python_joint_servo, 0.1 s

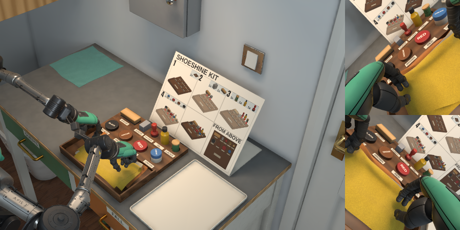R joints 47 70 -53 118 49 -56 38, 497 -248 56, 1 0 -100, 98 21 1, 14, tips 15 33 124, 24 62 126, 6 61 126, -10 40 66, -21 39 59. L joints 80 17 -90 99 36 -80 81, 497 -66 55, 0 0 -100, -100 9 0, 13, tips 15 -33 125, 23 -61 126, 6 -61 125, -10 -40 66, -22 -39 60. Torso joints 240. Base. Camera -87 -1133 1172, 52 56 -65, 74 -68 1
right.servo_j([0.825, 1.228, -0.930, 2.060, 0.862, -0.971, 0.663])
right.gripper.move(0.014)
right.move_thumb(0.015, 0.033, 0.124)
right.move_index(0.024, 0.062, 0.126)
right.move_middle(0.006, 0.061, 0.126)
right.move_ring(-0.010, 0.040, 0.066)
right.move_little(-0.021, 0.039, 0.059)
left.servo_j([1.402, 0.299, -1.576, 1.728, 0.635, -1.399, 1.419])
left.gripper.move(0.013)
left.move_thumb(0.015, -0.033, 0.125)
left.move_index(0.023, -0.061, 0.126)
left.move_middle(0.006, -0.061, 0.125)
left.move_ring(-0.010, -0.040, 0.066)
left.move_little(-0.022, -0.039, 0.060)
torso.move(0.240)
base.move(0.000, 0.000, 0.000)

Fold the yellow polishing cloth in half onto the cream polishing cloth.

right.servo_j([0.793, 1.267, -0.934, 2.122, 0.833, -0.960, 0.713])
right.move_thumb(0.015, 0.032, 0.124)
right.move_index(0.024, 0.062, 0.125)
right.move_ring(-0.010, 0.040, 0.067)
right.move_little(-0.021, 0.039, 0.060)
left.servo_j([1.389, 0.304, -1.588, 1.776, 0.617, -1.428, 1.454])
left.move_little(-0.021, -0.039, 0.060)
